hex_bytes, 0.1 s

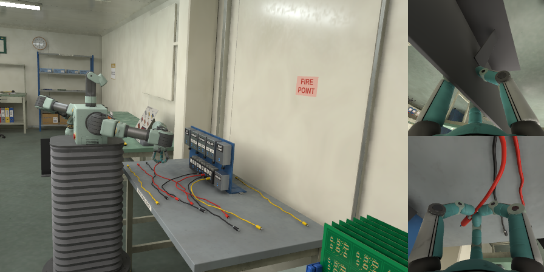R -249 586 2159, 7 99 13, -88 0 48, 6, tips 0 -12 133, 11 7 131, -6 5 133. L -1014 599 2602, -12 97 23, 42 25 -87, 0, tips 0 7 146, 5 -6 146, -4 -6 145. Base. Camera 650, 1 18 98, 100 -6 0

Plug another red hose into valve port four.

8237FC7EB8327E68DEFFF80080080080080080080C7F57FA800800800800800800989800800800800800800800800800800800800
